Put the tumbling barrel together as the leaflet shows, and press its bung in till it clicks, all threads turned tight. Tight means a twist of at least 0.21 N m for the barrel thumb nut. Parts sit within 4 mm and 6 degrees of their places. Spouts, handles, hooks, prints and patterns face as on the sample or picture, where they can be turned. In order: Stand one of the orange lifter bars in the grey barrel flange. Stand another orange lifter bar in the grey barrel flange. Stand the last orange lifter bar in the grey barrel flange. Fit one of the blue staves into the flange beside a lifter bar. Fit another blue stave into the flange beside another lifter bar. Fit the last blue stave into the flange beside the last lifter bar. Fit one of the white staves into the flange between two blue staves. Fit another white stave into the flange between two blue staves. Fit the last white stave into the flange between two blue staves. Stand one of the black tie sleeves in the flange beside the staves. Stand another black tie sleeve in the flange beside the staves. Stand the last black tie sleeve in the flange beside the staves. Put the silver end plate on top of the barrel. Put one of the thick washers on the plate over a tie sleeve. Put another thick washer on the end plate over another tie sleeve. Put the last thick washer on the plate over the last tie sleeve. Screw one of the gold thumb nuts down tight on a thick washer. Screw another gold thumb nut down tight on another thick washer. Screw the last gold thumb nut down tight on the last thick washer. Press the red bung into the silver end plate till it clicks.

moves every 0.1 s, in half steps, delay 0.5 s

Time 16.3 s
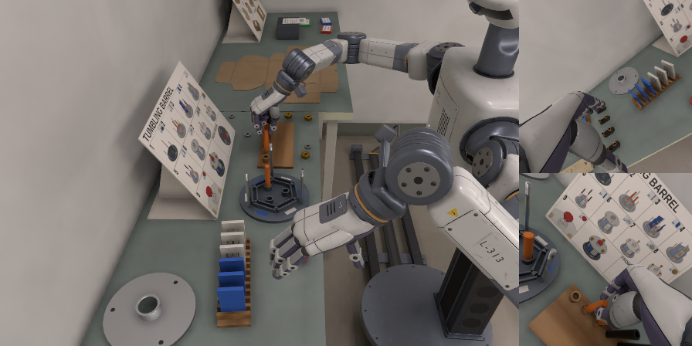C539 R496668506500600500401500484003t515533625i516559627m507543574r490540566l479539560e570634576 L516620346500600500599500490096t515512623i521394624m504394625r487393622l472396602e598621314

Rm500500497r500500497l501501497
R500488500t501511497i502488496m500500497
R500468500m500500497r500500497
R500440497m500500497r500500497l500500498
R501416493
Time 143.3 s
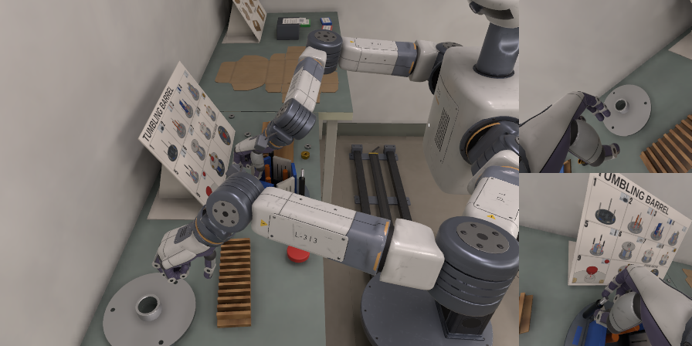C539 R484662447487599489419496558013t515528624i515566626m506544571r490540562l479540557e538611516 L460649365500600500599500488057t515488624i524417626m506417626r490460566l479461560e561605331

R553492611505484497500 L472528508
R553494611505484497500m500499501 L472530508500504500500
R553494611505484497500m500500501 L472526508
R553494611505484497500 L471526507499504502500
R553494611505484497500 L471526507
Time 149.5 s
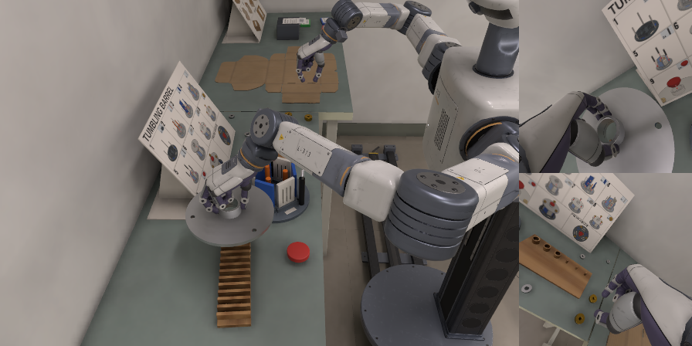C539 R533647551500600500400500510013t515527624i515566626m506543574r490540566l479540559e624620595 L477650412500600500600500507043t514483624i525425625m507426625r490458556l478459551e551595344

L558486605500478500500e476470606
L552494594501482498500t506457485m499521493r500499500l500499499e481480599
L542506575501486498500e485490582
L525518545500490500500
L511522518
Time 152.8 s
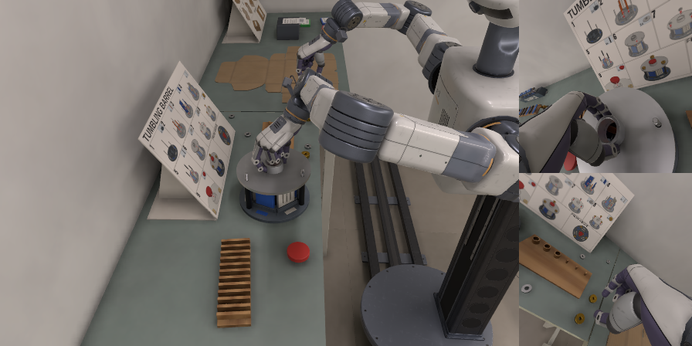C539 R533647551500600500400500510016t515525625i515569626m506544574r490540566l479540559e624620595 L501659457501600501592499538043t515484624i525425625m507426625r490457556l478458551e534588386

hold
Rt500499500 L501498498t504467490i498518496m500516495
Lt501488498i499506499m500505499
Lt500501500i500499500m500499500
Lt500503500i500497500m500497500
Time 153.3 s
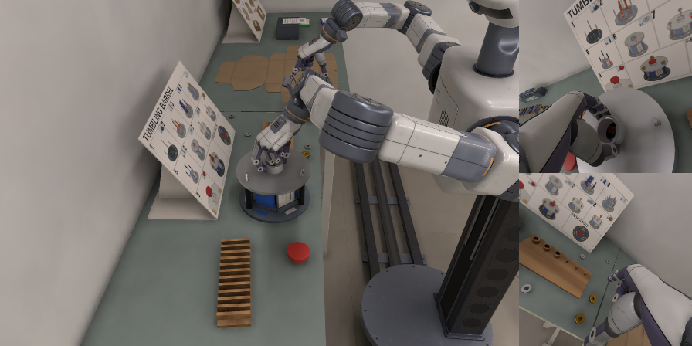C539 R533647551500600500400500510070t515489623i515605624m506544574r490540566l479540559e624620595 L501659457501600501592499538043t515483624i523425625m506426626r490457556l478458551e534588386

Lt500504500i500495500m500495500
L502500501t500509500i500489500m500489500r500501502l500502503
Lt500507500i500492500m500493500r500502506l501503505
Lt500503500i500497500r500501505l501503505
Rt500507502i500495502 L500498500t500501500i500499500m500499500r500501503l501501505
R501508490500494500500t500513502i500489502 L500480500t500499500r500500502e507484501
R498516480500488500500t500513501i499489501 L500460494500502500500i500499500r500500502l500500503
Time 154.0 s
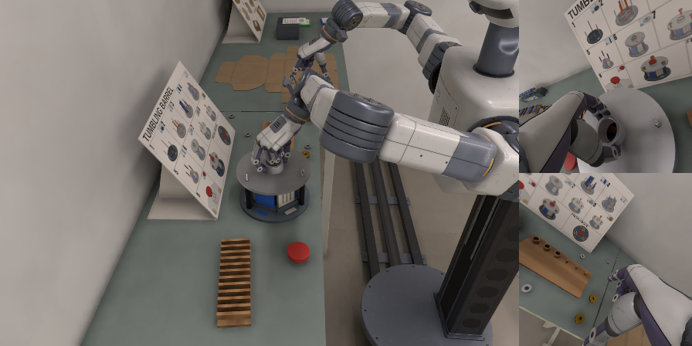C539 R533647551500600500400500510072t515488623i515606624m506544574r490540566l479540559e624620595 L501659456501600501592499538052t515488624i523421625m506421626r490457556l478458551e534588386

R498522472500482500500t501510500i500488497 L497446469500512500500r500500502
R496524471500482500500i500490492 L498444438500522500500r500500502
R496526468499480502500t500502499i501486483 L496446410500534500500r500500502
R496528465499478502500t500500497i501489485 L496454397500540500500r500500502e553502364
R497530463499476502500t500504493i501490490 L494460390500542500500e564514360
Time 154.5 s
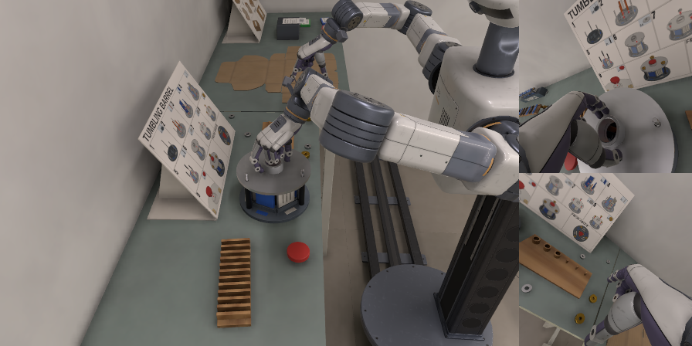C539 R533648549500600500400500508060t515495625i515597626m506544574r490540566l479540559e624620595 L501657457501600501592499538064t515493624i523414626m506415626r490459562l479461558e535585386

R497530463500478500500t500509486 L495464391500542500500e572524367
R494530466500478500500t500511484i500495500 L494464393500542500500e575536375
R494530466500478500500t500511487i500496500 L494464390500542500500e579544386
R496532465499478502500t501510494 L494466390500542500500e578552399
R496530465499478502500t499500500i501497499 L494466390500542500500e577550416
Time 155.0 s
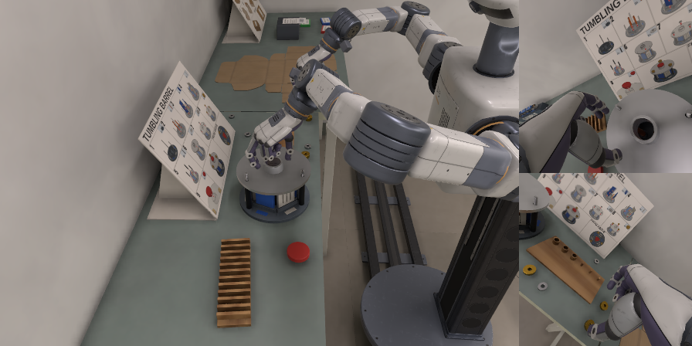C539 R533655542499600500400499491042t515504624i516577609m506544574r490540566l479540559e622620595 L500644438501600500599499515063t515492624i523414626m506415626r490459565l478461559e546584358

R497532466499478502500t500502499i501495498m500500497r500500498l500500498 L494466390500542500500
R497532466500478500500t501503499i500501500m499500500r500500501l500499500 L494466393500542500500
R496534465500476500500t501501499i500501501m500500501r500500501 L493468391499542502500
R494534466502476501500t501503499i500499500m500500501r500501500 L494466390499542502500
R494534466500478503500t500502500i499501500m500500501r500501500e474498496 L494466390499542502500e524522484
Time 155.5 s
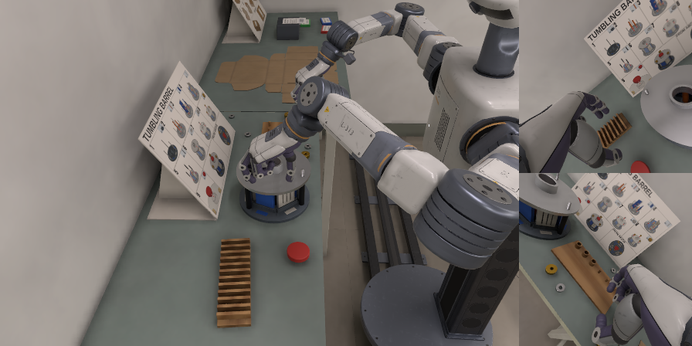C539 R532662534499600499404499474024t516519607i517571608m506544574r490540566l479540559e619620595 L499636414501600500599499483063t515492624i523414626m506415626r490459566l478461559e561592336

R496534468499480502500t500502500e474496496 L495466391500544500500e530516483
R496536468499480502500r500500501 L495470401500540500500
R497536469500480500500i500501500 L496474412499534502500
R498534475500482500500 L495480435499526502500
R497528482500488500500 L496486455498518499500
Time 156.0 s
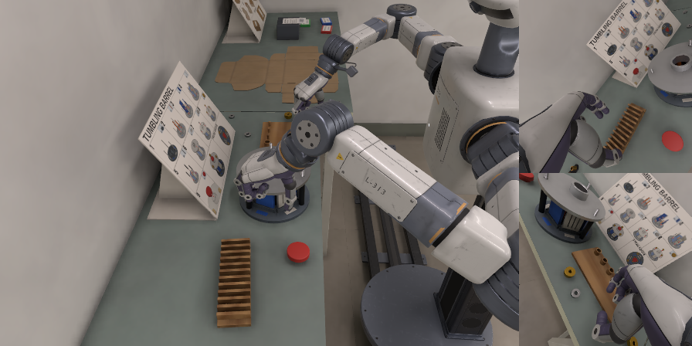C539 R531671525498600499411498454019t517522606i517569607m506544574r490540566l479539559e611621594 L498627385501600500585500447063t515492624i523414626m506415626r490459566l478461559e578605321

R498524487499492502500 L499492473498512499500
R499522489499494502500 L500494484
R501514493500496500500
R500506497
hold
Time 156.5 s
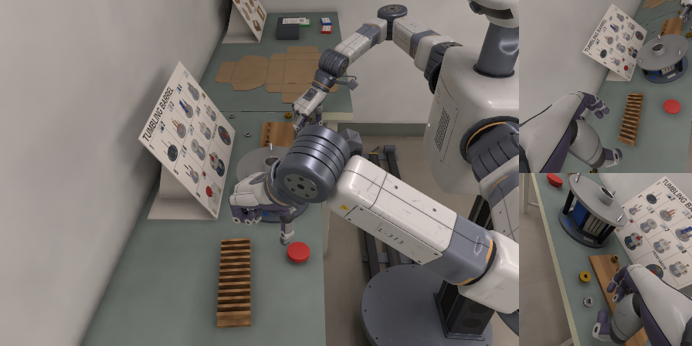C539 R530678518498600499420498441019t517523606i517571607m506544575r490541566l479539559e606621593 L497621365500600501568500426063t515492624i523414626m506415626r490459566l478461559e580607320

hold
hold
R500518500
R500536500500498500500
R500542500
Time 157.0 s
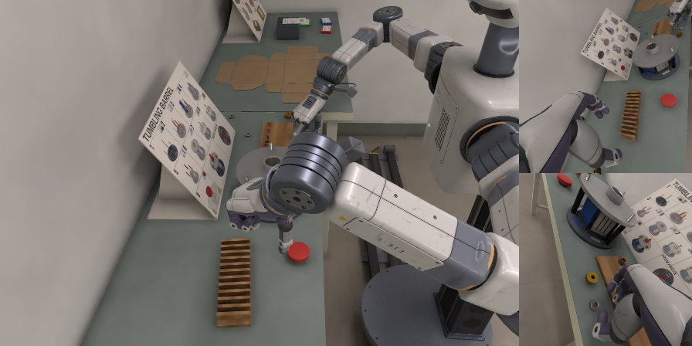C539 R529683515498600499422498437019t517523606i517571607m506544575r490541566l479539559e603622593 L497620361501600500564500423063t515492624i523414626m506415626r490459566l478461559e580606320

R500534500t501505500i501495501
R500526500
R500520500
Ri500495500
Rt500501500i500494500
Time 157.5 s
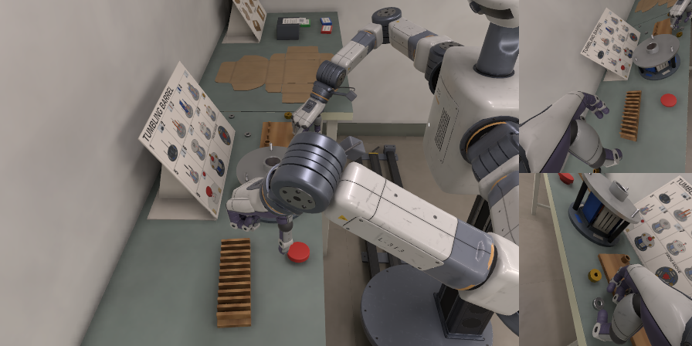C539 R530688516498600499423498436019t517523606i517571607m506544575r490541566l479539559e602624592 L497620361501600500564500423063t515492624i523414626m506415626r490459566l478461559e580606320

R500502500t500501500
Rt500503500i500499500
Rt500501499i500498499m500500499r500500499
Rt500502498i500497498m501500497r500500497l500501498
Rl501500497
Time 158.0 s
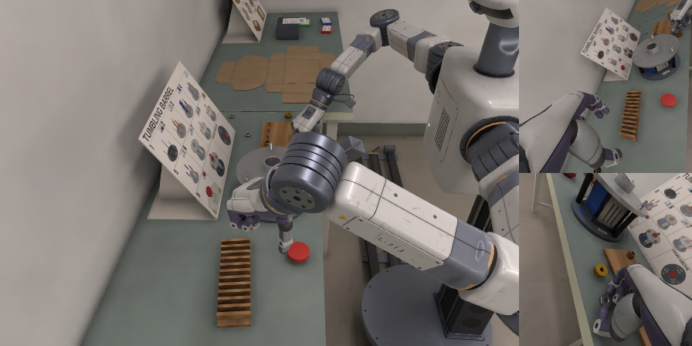C539 R529692515498600499423497436011t517528606i518565608m506543575r490541566l479539559e602625592 L497620361501600500564500423063t515492624i523414626m506415626r490459566l478461559e580606320

Rt501503499i501495498m500500497r500500497
Rm500500497r500500497l501501497
R500496500m500500497r500500497l500500497
R500488500t500502499m500500497r500500497
R498476499m500500497r500500497l500501498
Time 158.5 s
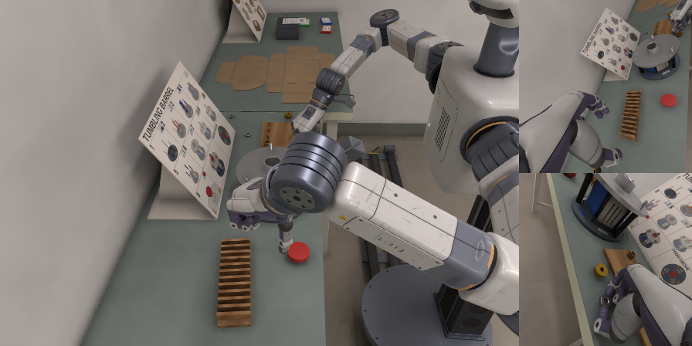C539 R529692515498600499423498436009t517529606i518562607m506543573r490541565l479539558e602625592 L497620361501600500564500423063t515492624i523414626m506415626r490459566l478461559e580606320

R500466497
R493448489m500500497r499501498l500501499
R481428476
R466416460m500501498l500501499e449470486 Le500500500
R453416444
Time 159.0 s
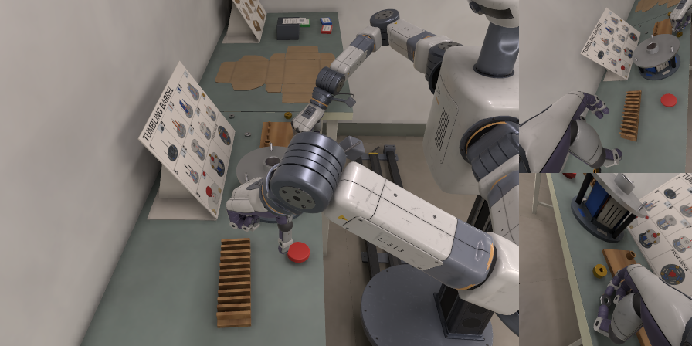C539 R529690515498600499423498436008t518530606i518562608m506543568r490540560l479539554e602625592 L497620361501600500564500423063t515492624i523414626m506415626r490459566l478461559e580606320

R446426433r500501499
R441434424
R439444424
R437448423
R437450423e417466440
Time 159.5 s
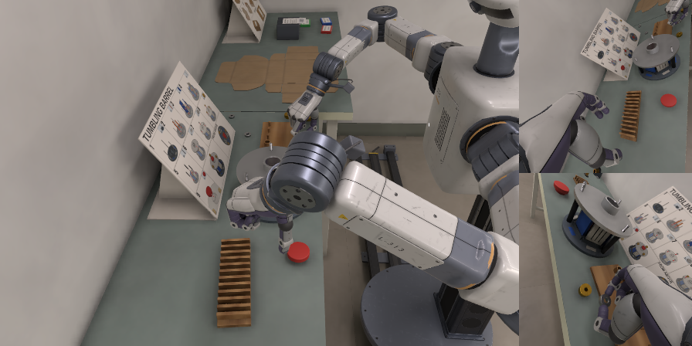C539 R524673509498600499423497436008t518530606i518562608m506544564r490541558l478541552e594619590 L497620361501600500564499423063t515492624i523414626m506415626r490459566l478461559e580606320

R438452421e421464433
R445468432
R459490447
R473508470
R488518487
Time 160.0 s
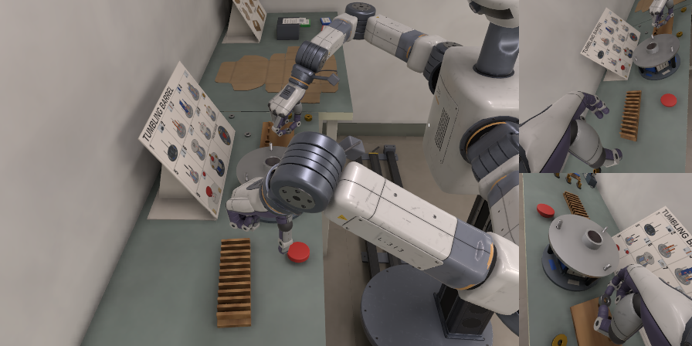C539 R509659489498600499423498436008t518530606i518562608m506544564r490542557l478541552e571612577 L497620361501600500564499423063t515492624i523414626m506415626r490459566l478461559e580606320

R497518497
R502512501499500502500
hold
hold
hold
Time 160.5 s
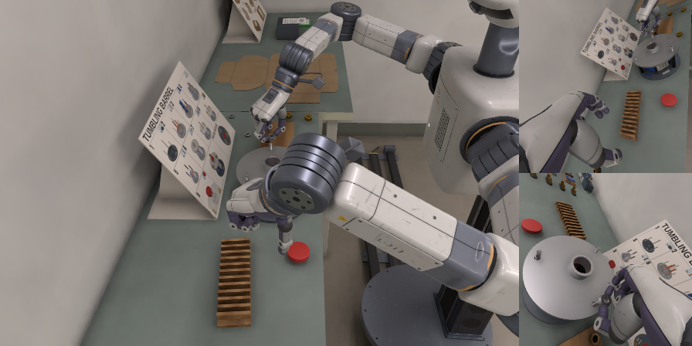C539 R500656478498600499423498436008t518530606i518562608m506544564r490542557l478541552e560609566 L497620361501600500564499423063t515492624i523414626m506415626r490459566l478461559e580606320

R499502502
R497506500
R497512500
R500518500
R500522500
R500524500
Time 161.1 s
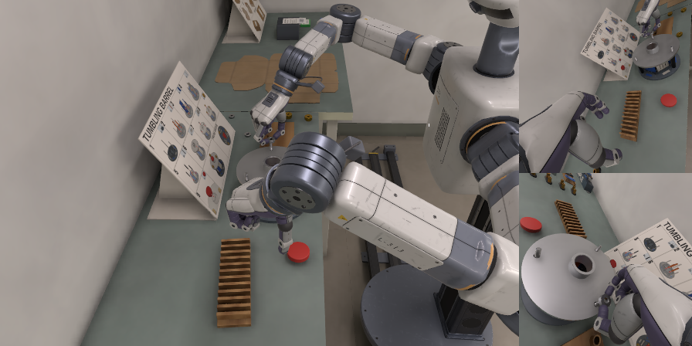C539 R500658478498600498423497436008t518530606i518562608m506544564r490542557l478541552e560610567 L497620361501600500564500423063t515492624i523414626m506415626r490459566l478461559e580606320

R500522500
R500518500
R500510500
hold
hold
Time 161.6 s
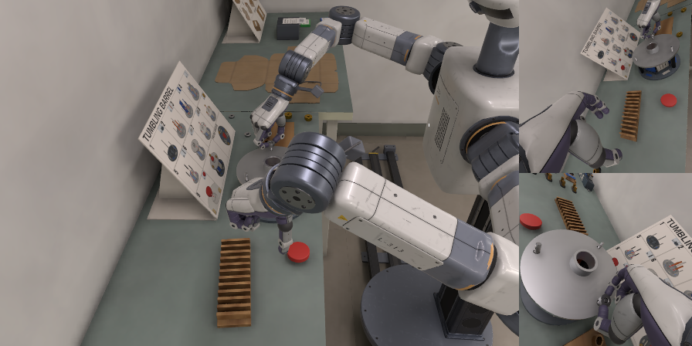C539 R499662478498600498423497436008t518530606i518562608m506544564r490542557l478541552e560613567 L497620361501600500564500423063t515492624i523414626m506415626r490459566l478461559e580606320

Ri500497499
Rt500501500i500499500
Rt500499500i500501500
Rt500496501i500503500
Rt500495499i500503499
Rt500496500
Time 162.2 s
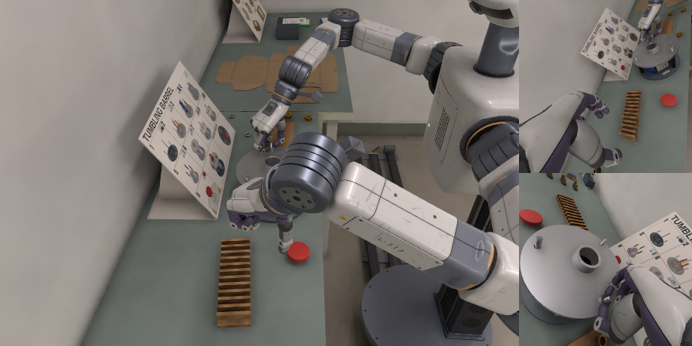C539 R499665478498600498423497436008t518530606i518562608m506544564r490542557l478541552e560614567 L497620361501600500564500423063t515492624i523414626m506415626r490459566l478461559e580606320

Rt500499500i500502500m500499503r500500502l500499502
Rt499500500m500500506l500499504
R500498500t499499500i499503500m500500506r500499506
R500482500m500500506l500500503
R499466504500502500500t499498500i499503500m500500504r500500503
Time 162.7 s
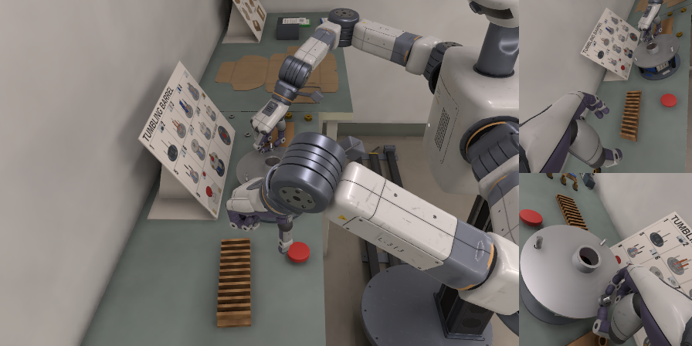C539 R499665478498600498423497436014t518526606i518566608m506544564r490542557l478541552e560614567 L497620361501600500564500423063t515492624i523414626m506415626r490459566l478461559e580606320

R489464528500508500500m500500503r500500502l500500502
R479476556500516500500t500499500r500500502
R467494585500524500500m500500501
R463510599500530500500e535500533
R462520607501532498500r500499501l501499501
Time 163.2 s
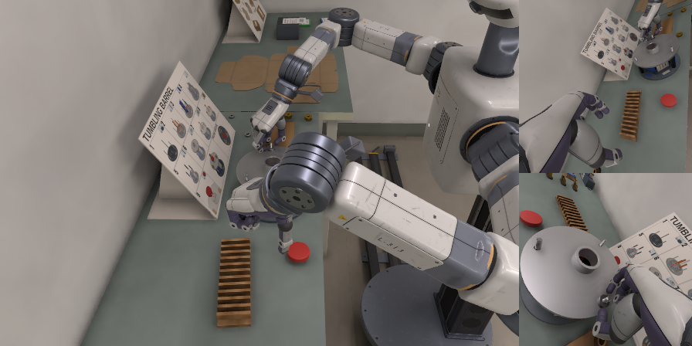C539 R499661478498600498423497437017t517524606i517569608m506544572r490541563l478540557e560612567 L497620361501600500564500423063t515492624i523414626m506415626r490459566l478461559e580606320

R462522607500532500500
R460524605500532500500
R460528605500530500500
R462526604500530500500l500500501
R462526604500530500500
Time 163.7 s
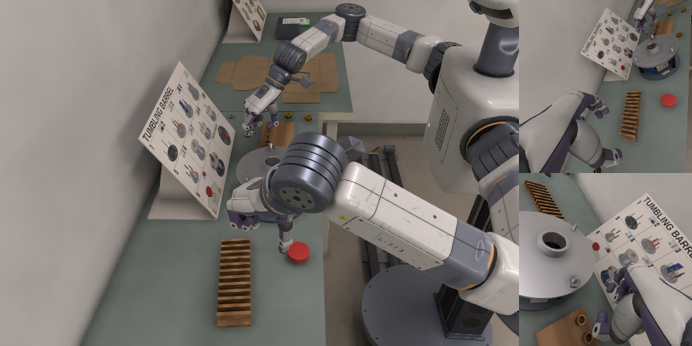C539 R492660498498600499412497453019t517523606i517570608m506544574r490541565l478540558e567612574 L497620361501600500564500423063t515492624i523414626m506415626r490459566l478461559e580606320

R462526604502532501500
R462526604502532501500
R462526604502532501500e503502503
R462528604500530500500e502506501
R460528603500530500500e497508497
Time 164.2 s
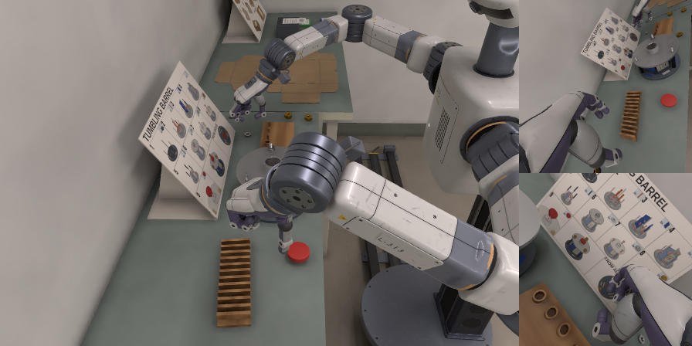C539 R482667524498600499402498478019t517523606i517570608m506544574r490540566l478539560e574616579 L497620361501600500564500423063t515492624i523414626m506415626r490459566l478461559e580606320

R463534602500530500500
R465534591502528501500
R469534579502524501500
R479534556502518501500
R487530536502512501500
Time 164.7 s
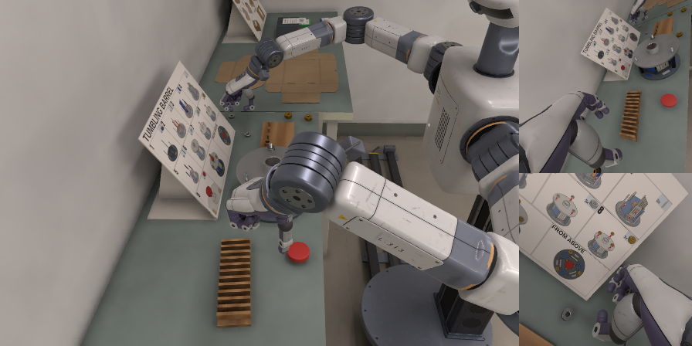C539 R473673549498600499400498504019t517523606i517570608m506544574r490540566l478539560e575618580 L497620361500600500564500423063t515492624i523414626m506415626r490459566l478461559e580606320

R494518516
hold
hold
R501500498
hold
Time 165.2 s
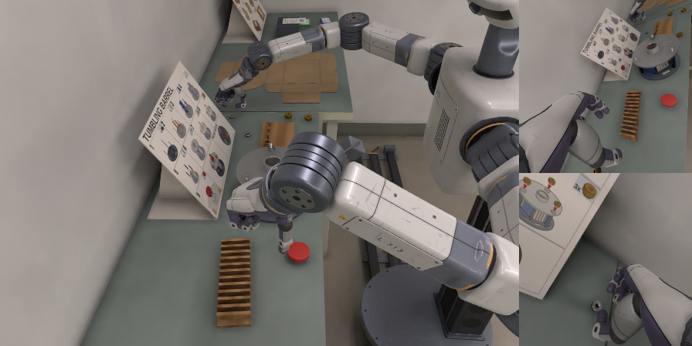C539 R466681566497600500402497522019t517523606i517570608m506544574r490540566l478539560e572621578 L497620361501600500564500423063t515492624i523414626m506415626r490459566l478461559e580606320

R500510500
R497528500
R498540499
R500540500
R500530500t501505500i501495500
R500524500
